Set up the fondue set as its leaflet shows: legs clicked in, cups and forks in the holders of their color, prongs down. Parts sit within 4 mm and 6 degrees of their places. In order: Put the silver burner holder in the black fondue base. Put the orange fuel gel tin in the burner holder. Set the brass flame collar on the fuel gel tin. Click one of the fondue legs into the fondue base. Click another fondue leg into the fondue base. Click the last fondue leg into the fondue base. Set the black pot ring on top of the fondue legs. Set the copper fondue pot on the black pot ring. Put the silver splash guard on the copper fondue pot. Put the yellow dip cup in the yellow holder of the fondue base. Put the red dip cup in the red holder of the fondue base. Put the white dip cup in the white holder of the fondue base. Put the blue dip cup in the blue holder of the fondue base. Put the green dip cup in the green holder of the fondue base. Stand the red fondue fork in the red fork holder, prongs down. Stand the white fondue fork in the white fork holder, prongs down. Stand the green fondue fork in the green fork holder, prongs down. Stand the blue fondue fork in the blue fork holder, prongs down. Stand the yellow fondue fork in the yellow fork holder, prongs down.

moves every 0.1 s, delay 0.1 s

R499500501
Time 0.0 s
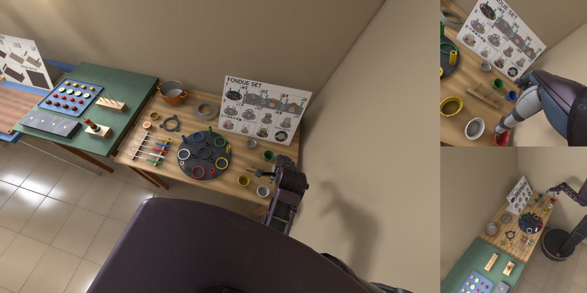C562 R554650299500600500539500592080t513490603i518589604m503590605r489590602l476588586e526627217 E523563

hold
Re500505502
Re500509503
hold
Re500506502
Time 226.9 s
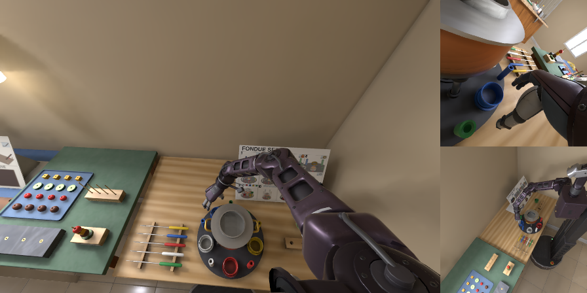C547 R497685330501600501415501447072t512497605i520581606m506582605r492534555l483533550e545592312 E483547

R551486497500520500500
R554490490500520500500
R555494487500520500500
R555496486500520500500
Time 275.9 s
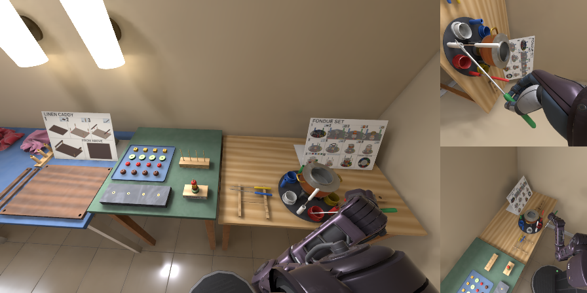C547 R611628296569570481519508598008t512529605i517551605m503549605r489546602l477547591e534633253 E483547

B502499504
B507496516
B515492533
B522489550
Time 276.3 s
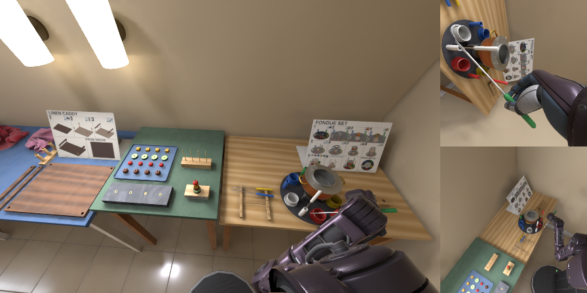C547 R611628296569570482519507598008t512529605i517551605m503549605r489546602l477547591e534633253 E483547

B528487562
B531486569
Rt498507498m500499500 B532485571
B529486567
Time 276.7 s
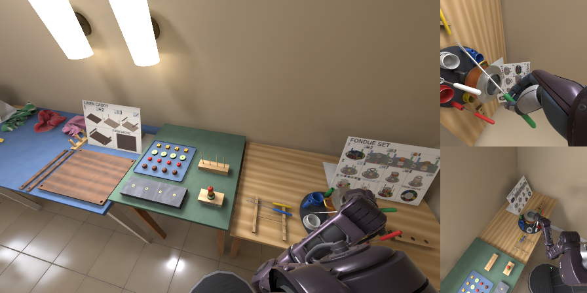C547 R611629296569570481519508598008t512529605i517551605m503549605r489546602l477547591e533633253 E483547

B525488556
B519491542
B511495525
hold
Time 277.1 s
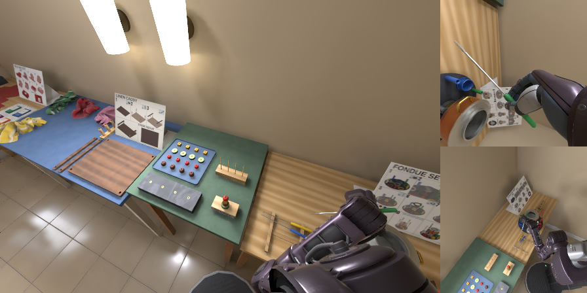C547 R611628295569570481519508598008t512529605i517551605m503550605r489547602l477547591e534633250 E483547

hold
hold
hold
hold
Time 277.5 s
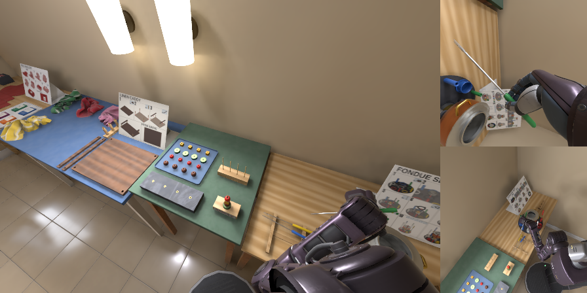C547 R611628296569570481519508598008t512529605i517551605m503550605r489547602l477547591e534633253 E483547

hold
hold
hold
R506493498499501496500e511501494
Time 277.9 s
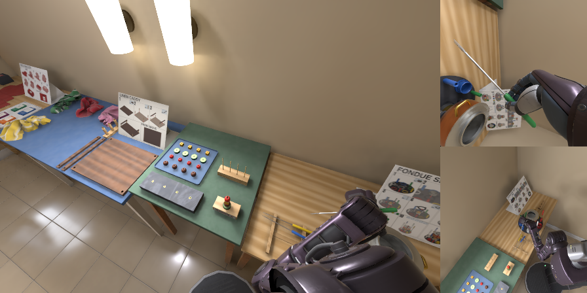C547 R611628296569570481519508598008t512529605i517551605m503550605r489547602l477547591e534633252 E483547

R515489496498502493500e523502486
R530493493496502488500e535501473
R543502490495503485500t500507498e532499471
R551509491494503482500e526498479
